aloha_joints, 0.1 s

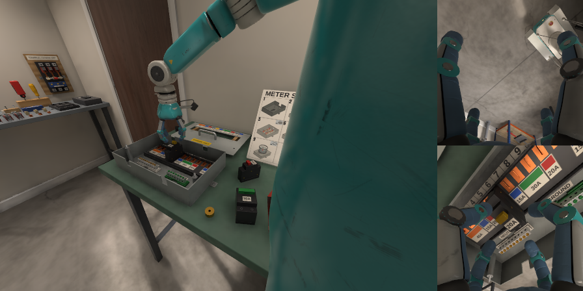R joints 81 61 -110 72 -70 55 109, 521 -423 123, 1 1 -100, -1 100 1, 59, tips 0 -36 123, 36 0 123, 0 36 123, -36 0 123. L joints 96 54 -64 83 -77 106 -37, 495 218 446, 0 0 -100, 0 -100 0, 126, tips 0 73 123, 73 0 123, 0 -73 123, -73 0 123. Torso joints 599. Base. Head -60 30. Camera 124 -78 368, 43 -75 -50, -87 -50 0
[1.673, 0.934, -1.119, 1.455, -1.337, 1.855, -0.643, 1.00, 0.000, 0.073, 0.123, 0.073, 0.000, 0.123, 0.000, -0.073, 0.123, -0.073, 0.000, 0.123, 1.406, 1.070, -1.919, 1.265, -1.226, 0.955, 1.904, 0.47, 0.000, -0.036, 0.123, 0.036, 0.000, 0.123, 0.000, 0.036, 0.123, -0.036, 0.000, 0.123, 0.599, 0.000, 0.000, 0.000, -1.047, 0.523]

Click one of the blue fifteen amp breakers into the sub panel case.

[1.673, 0.935, -1.119, 1.455, -1.337, 1.854, -0.643, 1.00, 0.000, 0.073, 0.123, 0.073, 0.000, 0.123, 0.000, -0.073, 0.123, -0.073, 0.000, 0.123, 1.406, 1.071, -1.919, 1.266, -1.226, 0.954, 1.905, 0.47, 0.000, -0.035, 0.123, 0.037, 0.000, 0.123, 0.000, 0.037, 0.123, -0.036, 0.000, 0.123, 0.599, -0.017, 0.000, 0.000, -1.046, 0.523]
